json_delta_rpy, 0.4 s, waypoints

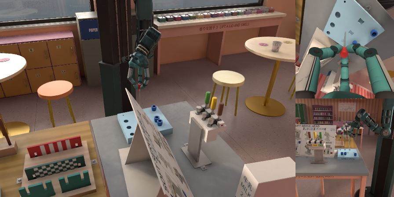R 203 -252 220, 13 -23 -96, 57 82 -11, 11, tips 0 -15 151, 11 6 151, -13 8 152. Base. Camera 750 -1090 750, -44 74 -52, 86 51 0

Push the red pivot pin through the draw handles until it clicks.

{"arm": {"position": {"x": 109.7, "y": 63.1, "z": -3.3}, "rotation": {"roll": -18.8, "pitch": -22.4, "yaw": -1.2}, "grip": 0.07, "thumb": {"thumb_x": 0.0, "thumb_y": 20.6, "thumb_z": -12.6}, "index": {"index_x": -26.6, "index_y": -15.5, "index_z": -20.7}, "middle": {"middle_x": 26.8, "middle_y": -15.6, "middle_z": -20.0}}, "base": {"forward": -0.3, "left": 0.0, "turn_left": 0.0}}
